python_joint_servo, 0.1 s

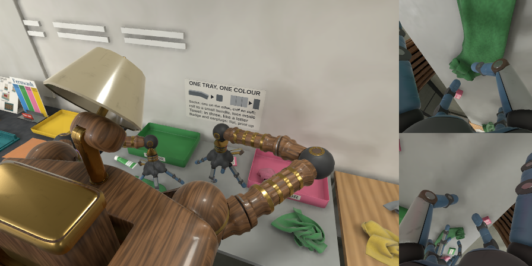R joints 47 100 -98 119 94 -78 -93, 588 -164 998, 0 0 -100, -97 26 0, 52, tips 0 -36 179, 144 0 160, 0 36 179, -144 0 159. L joints 55 76 -104 117 94 -82 -85, 485 163 864, -33 -21 -92, 77 51 -39, 43, tips 0 32 179, 146 0 157, 0 -31 179, -146 0 158. Torso joints 319. Base. Camera -244 -368 1908, 75 28 -60, 35 -94 -1
right.servo_j([0.814, 1.737, -1.715, 2.080, 1.641, -1.364, -1.632])
right.gripper.move(0.052)
right.move_thumb(0.000, -0.036, 0.179)
right.move_index(0.144, 0.000, 0.160)
right.move_middle(0.000, 0.036, 0.179)
right.move_ring(-0.144, 0.000, 0.159)
left.servo_j([0.966, 1.328, -1.809, 2.041, 1.641, -1.435, -1.483])
left.gripper.move(0.043)
left.move_thumb(0.000, 0.032, 0.179)
left.move_index(0.146, 0.000, 0.157)
left.move_middle(0.000, -0.031, 0.179)
left.move_ring(-0.146, 0.000, 0.158)
torso.move(0.319)
base.move(0.000, 0.000, 0.000)

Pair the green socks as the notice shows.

right.gripper.move(0.053)
right.move_index(0.147, 0.000, 0.156)
right.move_middle(0.000, 0.037, 0.179)
right.move_ring(-0.147, 0.000, 0.157)
left.servo_j([0.960, 1.374, -1.805, 2.130, 1.574, -1.420, -1.386])
left.gripper.move(0.044)
left.move_index(0.145, 0.000, 0.157)
left.move_middle(0.000, -0.032, 0.179)
left.move_ring(-0.145, 0.000, 0.158)
